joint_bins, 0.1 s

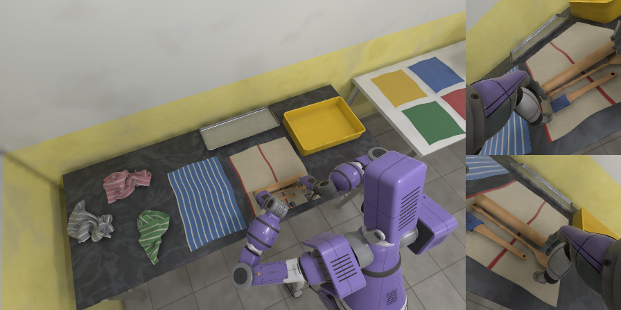R joints 98 24 -95 126 -143 97 -78, 403 7 66, -7 1 -100, 100 -2 -7, 46, tips 15 17 124, 21 77 125, 4 77 125, -12 78 122. L joints 44 62 -26 138 42 -87 53, 402 229 93, -10 0 -99, -99 0 10, 30, tips 15 -24 124, 21 -69 125, 4 -69 125, -12 -69 122. Torso joints 429. Base. Camera 98 532 1308, 45 -19 -87, -38 -92 0

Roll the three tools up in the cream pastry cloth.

127 130 122 133 121 129 134 122 128 128 128 128 128 128 128 128 128 128 128 128 119 128 125 131 114 134 133 80 128 128 128 128 128 128 128 128 128 128 128 128 128 128 128 128
